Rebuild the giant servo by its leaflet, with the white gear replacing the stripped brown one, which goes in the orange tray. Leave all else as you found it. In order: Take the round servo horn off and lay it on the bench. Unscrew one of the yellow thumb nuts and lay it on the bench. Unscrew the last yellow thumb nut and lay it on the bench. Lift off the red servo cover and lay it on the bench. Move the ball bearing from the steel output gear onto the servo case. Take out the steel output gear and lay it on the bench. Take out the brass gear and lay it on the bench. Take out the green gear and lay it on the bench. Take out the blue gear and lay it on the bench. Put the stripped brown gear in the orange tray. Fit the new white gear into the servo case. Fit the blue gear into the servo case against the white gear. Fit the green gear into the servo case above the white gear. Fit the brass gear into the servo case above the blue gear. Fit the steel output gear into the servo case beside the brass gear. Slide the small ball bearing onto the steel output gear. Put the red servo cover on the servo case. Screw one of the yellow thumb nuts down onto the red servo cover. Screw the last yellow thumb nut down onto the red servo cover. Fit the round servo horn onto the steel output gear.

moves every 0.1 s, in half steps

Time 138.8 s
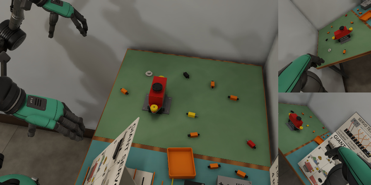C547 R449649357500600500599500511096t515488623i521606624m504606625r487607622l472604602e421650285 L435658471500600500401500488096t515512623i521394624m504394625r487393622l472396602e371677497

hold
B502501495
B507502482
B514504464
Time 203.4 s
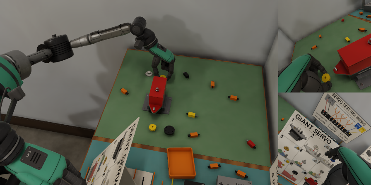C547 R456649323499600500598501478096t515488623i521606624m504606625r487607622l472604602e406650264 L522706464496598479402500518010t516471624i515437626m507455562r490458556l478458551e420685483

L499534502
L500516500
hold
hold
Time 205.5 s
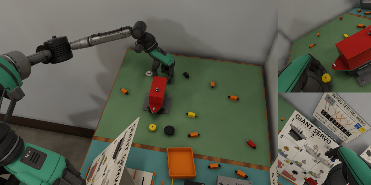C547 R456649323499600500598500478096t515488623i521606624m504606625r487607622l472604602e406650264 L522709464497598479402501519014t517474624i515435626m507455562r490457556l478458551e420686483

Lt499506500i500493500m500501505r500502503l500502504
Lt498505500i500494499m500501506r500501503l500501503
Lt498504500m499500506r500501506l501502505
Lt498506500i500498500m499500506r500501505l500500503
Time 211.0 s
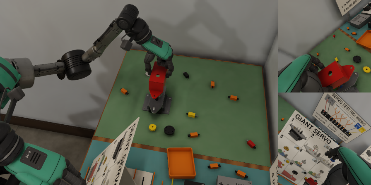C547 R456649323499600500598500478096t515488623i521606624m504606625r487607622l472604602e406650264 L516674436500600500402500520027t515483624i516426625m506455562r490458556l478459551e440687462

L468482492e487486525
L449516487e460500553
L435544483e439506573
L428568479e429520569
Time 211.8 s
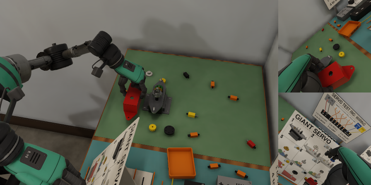C547 R456649323499600500598501478096t515488623i521606624m504606625r487607622l472604602e406650264 L493695429501600501402501520027t515483624i516426625m506455562r490458556l478459551e419693481

L482562496499500502500
L492544498
L498528499t503477495i501521495r499499499
L500512500
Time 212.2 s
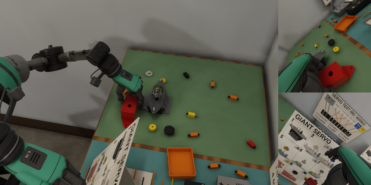C547 R456649322500600500598500478096t515488623i521606624m504606625r487607622l472604602e406650264 L492702428501600500402501520027t515483624i515426625m506455562r490457556l478459551e413697482

L499508502
hold
hold
L502500501500500500500
hold
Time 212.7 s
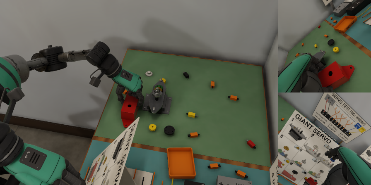C547 R456649322499600500598500478096t515488623i521606624m504606625r487607622l472604602e406650264 L492702428501600500402501520027t515483624i515426625m506455562r490457556l478459551e413697482

hold
hold
hold
L500500500
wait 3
Lt501483497i503516497
Lt500494499i501506499
Lt500501500i500499500
Lt500501500i499499500
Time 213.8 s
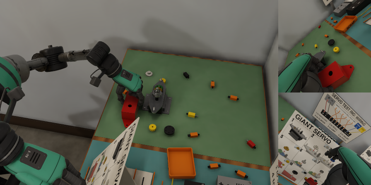C547 R456649323499600500598500478096t515488623i521606624m504606625r487607622l472604602e406650264 L492702428501600500402501520030t516485624i515424625m506455562r490457556l478459551e413697482

Lt500502500i499498500
Lt500502500i500498500
Lt500504500i500495500m500500502r500501501l500501501
Lt500503500i501496500m500501506r500501502l500501504
Lt500501500m500502507r500502506l500501503
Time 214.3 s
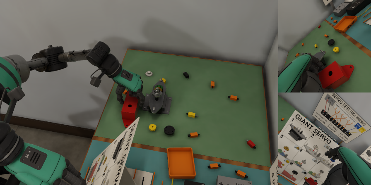C547 R456649323499600500598501478096t515488623i521606624m504606625r487607622l472604602e406650264 L492703428501600500402501520036t516488624i514420625m506456565r490458557l478459553e413697482

Lm500501507r500501504l501501505
L500496500m500500506l501501504
L500482500t499499500r500502503l501501504
L500468500501500503500t499497500i500503500r500501505
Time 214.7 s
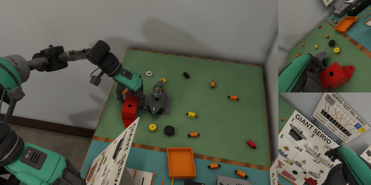C547 R456649323499600500598501478096t515488623i521606624m504606625r487607622l472604602e406650264 L492700428501600500402501520035t515488624i515419625m506457574r490460563l478461559e413696482

L506450501t500491500i500508500m500500501
L518438502500500500500t500499500i500502500
L535428505499500497500t500494500i500505500m500500499r500499499l501500499
L551426505499500497500t500499500i500502500m500499500r500499500l501500500
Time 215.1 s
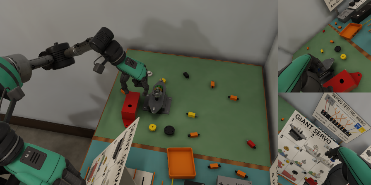C547 R456649323500600500598500478096t515488623i521606624m504606625r487607622l472604602e406650264 L497687429501600500402501520026t515482624i515425625m506457573r490460565l479461559e421691480

L567432506500500496500t500496500i500505500r500500501
L574448506499500494500t500496500i500504500m500500501r500500501l500500501
L567478506t500496500i500504500
L555508506500500496500t500499500
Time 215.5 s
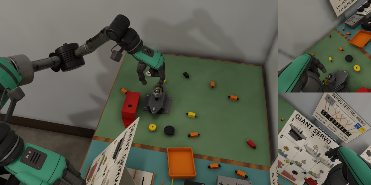C547 R456649322500600500598500478096t515488623i521606624m504606625r487607622l472604602e406650264 L511679430502600499402502520020t515478624i515429625m506457574r490460566l479461560e433686472

L536534506t500494499i500507499m500500498r500500498l500500498
L520548503t500499500i500501500m500499500r501500500l501500500
L506546501499500497500t500495499i500505499m500500499r500500499l500500499
L500534500t500501500i500497500m500500501r500500501l500500501
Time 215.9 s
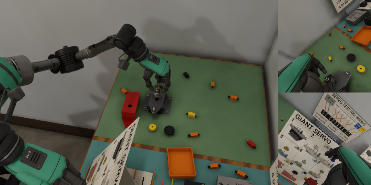C547 R456649323499600500598501478096t515488623i521606624m504606625r487607622l472604602e406650264 L515687431504600500402504520016t515475624i515433625m506456573r491460565l479461559e432689472

L497518501
Lm500500501
hold
Lt500498500i500501500
L500500500t500496500i500503500
Li500503500
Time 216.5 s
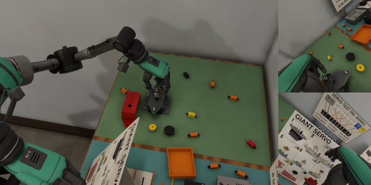C547 R456649323499600500598501478096t515488623i521606624m504606625r487607622l472604602e406650264 L515690431504600500402504520016t515475624i515431625m506456574r490460566l478461560e430690473

Lt500497500i500503500
Lt500497500i500504500
hold
Lt500501500i500504500
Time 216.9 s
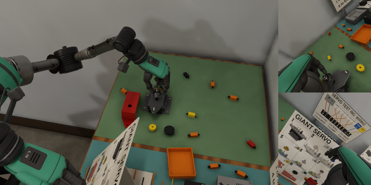C547 R456649323499600500598500478096t515488623i521606624m504606625r487607622l472604602e406650264 L515690431504600500402504520011t515472624i516435625m506456574r490460566l478461560e430690473

Lt500502500i500504500
Li500504500
Lt500499500i500501500
Lt500494499i500504499m500500499r500500499l500500499
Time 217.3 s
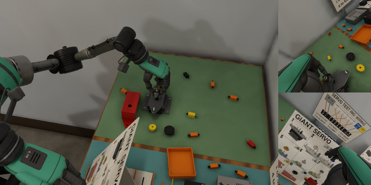C547 R456649323499600500598501478096t515488623i521606624m504606625r487607622l472604602e406650264 L515690431504600500402504520011t515474624i516438625m506456574r490460566l478461560e430690473

Lt500495499i500503499m500500497r500500497l501500497
Lt500495499i500504499
Lm500500497r500500497l501500497
Lm500500497r500499498l500499498
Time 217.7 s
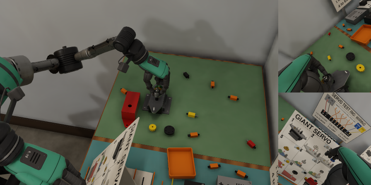C547 R456649323499600500598501478096t515488623i521606624m504606625r487607622l472604602e406650264 L515690431504600500402504520009t515472624i515439625m506456571r490460563l479461557e430690473

hold
hold
L500482500
L500464500
L500450500
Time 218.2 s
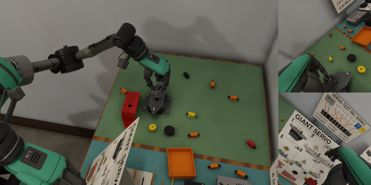C547 R456649323499600500598501478096t515488623i521606624m504606625r487607622l472604602e406650264 L515686431504600500402504520009t515472624i515439625m507456569r490459561l479460555e432689472

L499450502
L503460514
L506476532m500500499r500499499
L512500557l500500499
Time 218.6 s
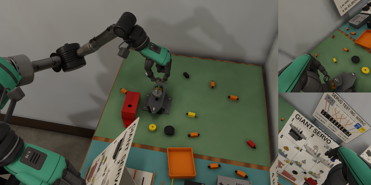C547 R456649322499600500598501478096t515488623i521606624m504606625r487607622l472604602e406650264 L516678435504600500402504520010t515472624i515439625m507456568r490459561l479460555e434686471

L517522576t500495499i501505498m500500499
L518542582
L516552578t501494499m500500499r499500499
L512554557t501493499i501505499m500500498r499500498l500499499
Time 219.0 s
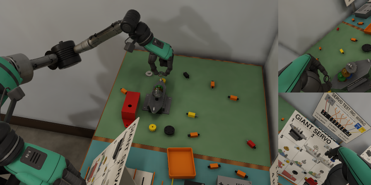C547 R456649323499600500598501478096t515488623i521606624m504606625r487607622l472604602e406650264 L519687451504600499402504520009t515472624i516439625m507456568r490458560l478460554e428687476

L507550535t501492499i501506499
L502540515m500500498r500499498l500499499
L500532504l501500499
L500528500
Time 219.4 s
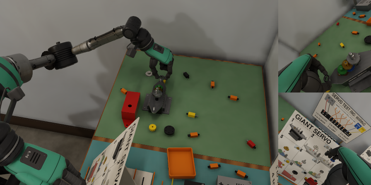C547 R456649323499600500598501478096t515488623i521606624m504606625r487607622l472604602e406650264 L520695454504600500402504521009t515471625i516439625m507456565r490458558l478459553e424689478

L500526500
L500516500
hold
L498500499
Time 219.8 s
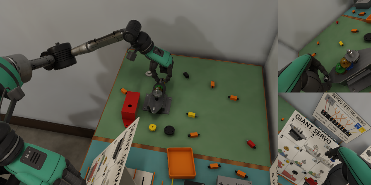C547 R456649323499600500598500478096t515488623i521606624m504606625r487607622l472604602e406650264 L520698454504600500402504520008t515471625i516439625m507456565r490458558l479459553e423691479

hold
Lt500495499i500505499
Lt500498500i500502500
Lt500501500i500499500
Lt500501500
Lt500502500i500498500
Lt500503500i500498500
Lt500504500i500496500
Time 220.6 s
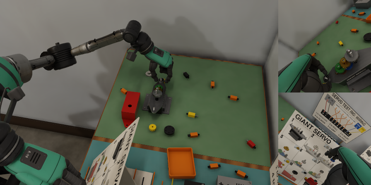C547 R456649323499600500598501478096t515488623i521606624m504606625r487607622l472604602e406650264 L520698454504600500402504520013t515474625i516435626m507456565r490458558l479459553e423691479

Lt501502500i500496500m500500502r500500502l500501502
Lm500500505r500500503l500501504
Lt500499500i499499500r500502506
L500496500m500500502l500500503
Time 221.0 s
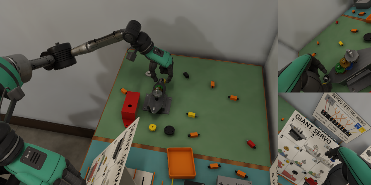C547 R456649323499600500598500478096t515488623i521606624m504606625r487607622l472604602e406650264 L520698454504600500402504520016t515475625i516432626m507456569r490458562l478460556e423691479

L500488500m500500502r500502503
L499478497t500496500i500504500m499500505r500500503l501501503
L497460486t500496499i500505499m499500504r500500502
L493446470t500491498i501509498m500500501r500500499l501500500
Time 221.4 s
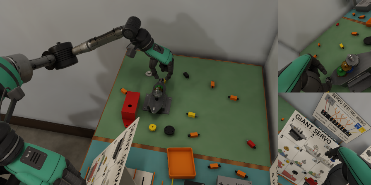C547 R456649323499600500598501478096t515488623i521606624m504606625r487607622l472604602e406650264 L519692452504600500402504520010t515471624i515436625m506456574r490460566l479461559e425689478

L488438448t500499500i500502500m500500501r500501500l500500501
L484442431t500497499i500504499m500500499r500500499l500500499
L482450423t500502501i500498501m500500501r500500501l500500501
L482464423t500499500i500502500
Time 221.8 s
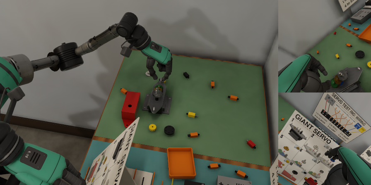C547 R456649323499600500598500478096t515488623i521606624m504606625r487607622l472604602e406650264 L517683441505600500402504520005t515468624i516439625m506457573r490460565l479461559e431687474

L486488439t501495499i501506499m500500498r500499498l500500499
L491508461t500500501i500499500m500500501r500499500l501500500
L495524481t500502501m500500501r500500501
L499532494i499495501l500500501
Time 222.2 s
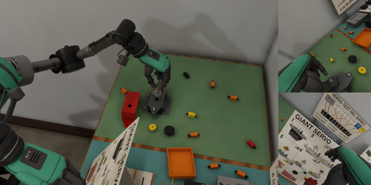C547 R456649323499600500598501478096t515488623i521606624m504606625r487607622l472604602e406650264 L515684431504600500402504520006t515469625i516438625m506457574r490460566l479461559e433688471

L500532500
L499528502
L499518502
hold
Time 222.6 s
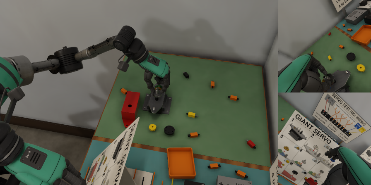C547 R456649323499600500598501478096t515488623i521606624m504606625r487607622l472604602e406650264 L515689431504600500402504520007t515469625i515438626m506456574r490460566l478461560e431691472

hold
L498498499t500495500i500503500
Lt500493500i501505500
Lt500493500i501506500
Lt500499499i501506500
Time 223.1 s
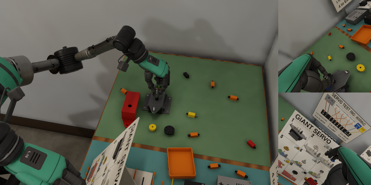C547 R456649323499600500598500478096t515488623i521606624m504606625r487607622l472604602e406650264 L514689431504600500402504520002t515466625i516441626m506456574r490460566l478461560e431691472

Lt500496498i500502499
Lt501491497i501506497m500500498r500500498l500500499
Lt501487497i501508497m500500497r500500497l501500497
Lt501488497m500500497r500500497
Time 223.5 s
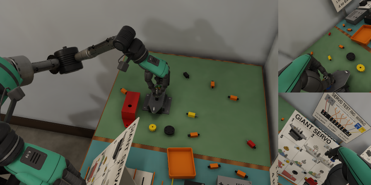C547 R456649323499600500598501478096t515488623i521606624m504606625r487607622l472604602e406650264 L515689431504600500402504520001t515465625i516443625m506456573r490460565l479461558e431691472

Lm500500497r500500497l501499497
Li501509497m500500497r500500497
Lm500500497r500500497l500500498
L500496500m500500497r500500497l500500498
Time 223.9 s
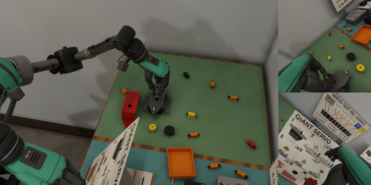C547 R456649323499600500598500478096t515488623i521606624m504606625r487607622l472604602e406650264 L514689431504600500402504520000t515465625i516442626m506456569r490460561l479460555e430691472

L500478500
L504462498m500500497r500499497l500499498
L514466490
L527488479m500500497l500499498
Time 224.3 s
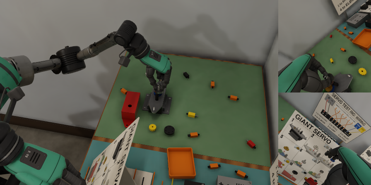C547 R456649323500600500598500478096t515488623i521606624m504606625r487607622l472604602e406650264 L516683430504600499402504520000t515465625i516442626m507456565r490459558l478459553e434688470

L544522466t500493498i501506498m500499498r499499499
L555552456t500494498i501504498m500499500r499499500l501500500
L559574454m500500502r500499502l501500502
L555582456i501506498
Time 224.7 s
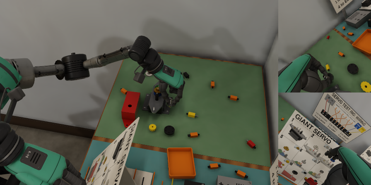C547 R456649323499600500598500478096t515488623i521606624m504606625r487607622l472604602e406650264 L526692423504600499402504520001t515464625i516441625m507455565r490458558l479459552e439690462

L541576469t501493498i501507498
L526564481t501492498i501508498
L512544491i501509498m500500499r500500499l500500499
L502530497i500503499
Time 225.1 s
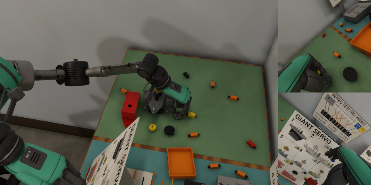C547 R456649323499600500598500478096t515488623i521606624m504606625r487607622l472604602e406650264 L533706418504600500402504520000t516459623i517447624m507456566r490458559l479459553e440695458

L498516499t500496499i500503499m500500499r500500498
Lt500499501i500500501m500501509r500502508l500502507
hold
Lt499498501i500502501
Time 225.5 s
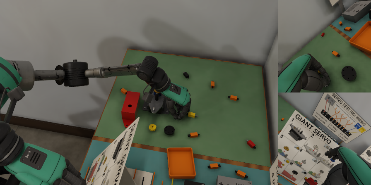C547 R456649323499600500598500478096t515488623i521606624m504606625r487607622l472604602e406650264 L532708418504600500402504520000t515459625i516446626m507457573r490460565l479461559e439696458

Lt499506500i499495500
Lt500510500i499491500
Lt500511499
Lt500506500
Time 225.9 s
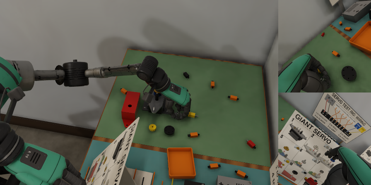C547 R456649323499600500598501478096t515488623i521606624m504606625r487607622l472604602e406650264 L532708418504600500402504520006t515469624i515438626m507457574r490460566l478461560e439696458

Lt500502500
hold
L500492500
L500468500
L496444502
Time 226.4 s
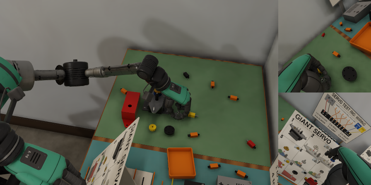C547 R456649323499600500598501478096t515488623i521606624m504606625r487607622l472604602e406650264 L533706418504600499402504520008t515470624i515437626m507457574r490460566l478461560e439695458

L489432510
L478432524
L462436542
L449444560
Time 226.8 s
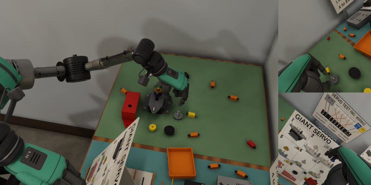C547 R456649322499600500598501478096t515488623i521606624m504606625r487607622l472604602e406650264 L530694421505600499402505520008t515470624i515437626m507457574r490460566l478461560e440690461

L442460568
L443476566499500502500
L455502550
L471520532
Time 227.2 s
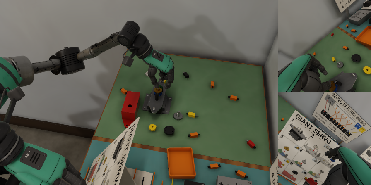C547 R456649323499600500598501478096t515488623i521606624m504606625r487607622l472604602e406650264 L517687435505600499402505520008t515470624i515437626m507457574r490460566l478461560e432690471

L486530515
L496526507
L499516502
hold
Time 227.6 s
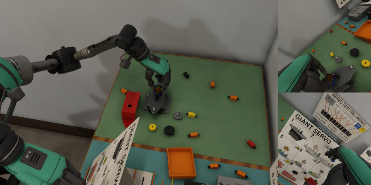C547 R456649323499600500598501478096t515488623i521606624m504606625r487607622l472604602e406650264 L516692437504600499402504520008t515469624i515437626m507457574r490460566l478461560e428692474

hold
Lt500495500i500506500
Lt500494500i501507500
Li501508500
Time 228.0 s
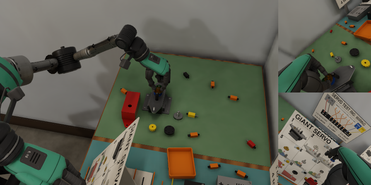C547 R456649323499600500598500478096t515488623i521606624m504606625r487607622l472604602e406650264 L516691437504600499402504520003t515466625i516441626m507457574r490460566l478461560e428692474

Lt500495500i501508499
Lt501496499i501506498r500500499
Lt501492497i502509496m500500497r500500497l500500498
Lt501490496i502510496l501500497
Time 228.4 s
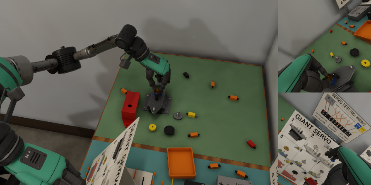C547 R456649323499600500598501478096t515488623i521606624m504606625r487607622l472604602e406650264 L516691437504600499402504520001t515465625i516443626m507456574r490460565l478461559e428692474

Lm500500497r500500497
Lt501491497m500500497r500500497l501499497
Lm500500497r500500497
hold
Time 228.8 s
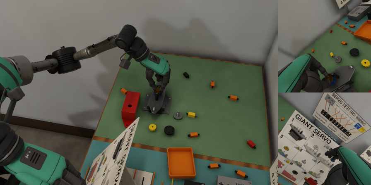C547 R456649323499600500598500478096t515488623i521606624m504606625r487607622l472604602e406650264 L516692437504600499402504520001t515465624i516442626m507456569r490460561l479460555e428692474

L500498500m500500497r500500497l500500498
L500492500
L500480500m500500497r500499497l500500498
L500464500
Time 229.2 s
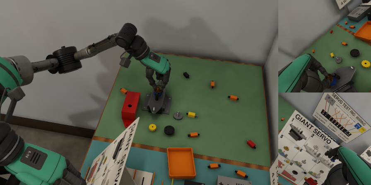C547 R456649323499600500598501478096t515488623i521606624m504606625r487607622l472604602e406650264 L516689437504600499402504520001t515465624i516442626m507456566r491460558l479460553e429691474

L504458500m500500497l500499498
L518470497m500499498r499499499
L538496495
L561530493
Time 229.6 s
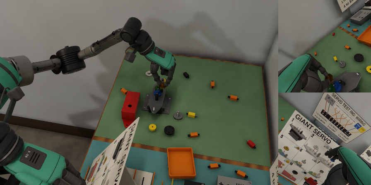C547 R456649323500600500598500478096t515488623i521606624m504606625r487607622l472604602e406650264 L521686436504600499402504520001t515465624i516442626m507455564r490459557l478459551e434688470

L574558491m500499499r500498499l500499499
L576576491
L566580492
L548574494
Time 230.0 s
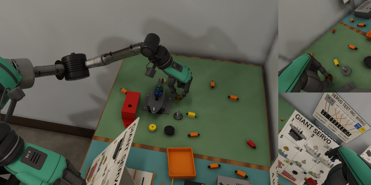C547 R456649323499600500598500478096t515488623i521606624m504606625r487607622l472604602e406650264 L535701434503600499402503520002t515465624i516442626m507454563r490457556l478458551e439691462

L530562497
L513544498
L503528499
hold
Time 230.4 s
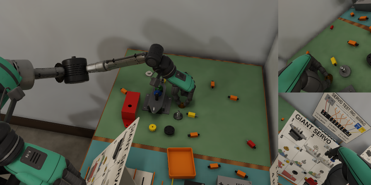C547 R456649323500600500598500478096t515488623i521606624m504606625r487607622l472604602e406650264 L538709434504600499402504520002t515465624i516443626m507454563r490457556l478458551e438694461

hold
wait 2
Lt501493498i501509497m500501501r500500501l500501501
Lt501498499i500502498m500501504r500503503l501501503
Lt500503500i499496499m499501506r500503506l500501505
